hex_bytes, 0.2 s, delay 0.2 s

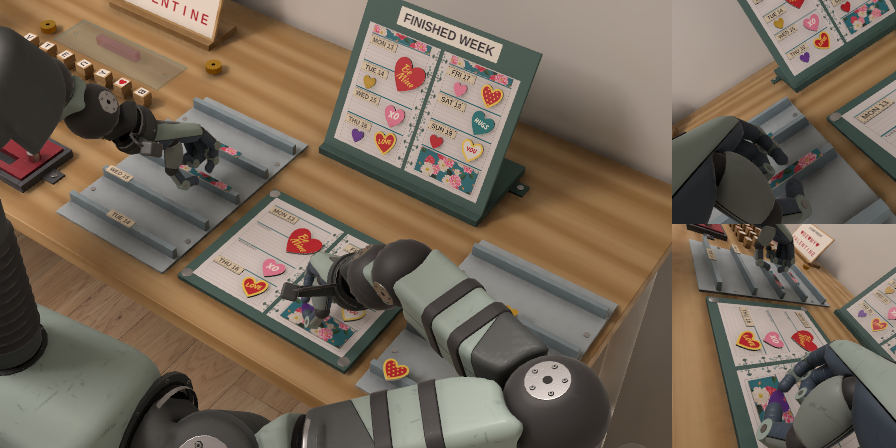R -38 979 847, -37 93 -2, -7 0 100, 7, tips 14 24 91, 15 51 92, 6 37 58, -8 35 52. L -186 981 1087, 33 93 -17, -58 6 -82, 8, tips 14 -24 91, 15 -54 92, 5 -36 62, -8 -33 55. Base. Camera 1011, 0 70 71, 100 0 0

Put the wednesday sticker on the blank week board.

97D9768BE8107FF7F4F438008008008008008008008008008008008006538B67497D08097E7E58800800800800800800800800800800800800800800800
